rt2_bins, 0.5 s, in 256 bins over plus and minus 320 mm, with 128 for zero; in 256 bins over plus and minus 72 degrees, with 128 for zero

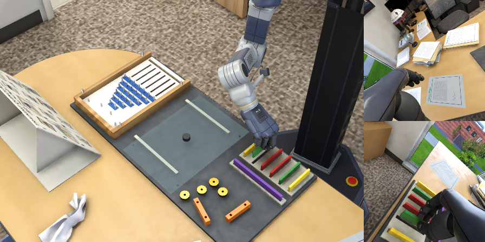R 359 -43 78, 1 3 -100, 21 98 3, 1, tips 15 39 124, 24 54 126, 6 55 125, -10 40 59, -21 40 54. L 371 335 413, 0 0 -100, -100 0 0, 96, tips 15 12 123, 21 -106 124, 4 -106 125, -13 -107 122, -28 -104 102. Base. Camera 1179 297 1189, -52 -40 -76, -58 82 -4

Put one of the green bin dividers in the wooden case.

0 124 102 144 128 128 128 255 128 128 128 128 128 128 128 128 128 128 128 127 128 128 127 128 128 128 128 128 128 0 128 128 128 128 128 128 128 128 128 128 128 128 128 128 128 128 128 128
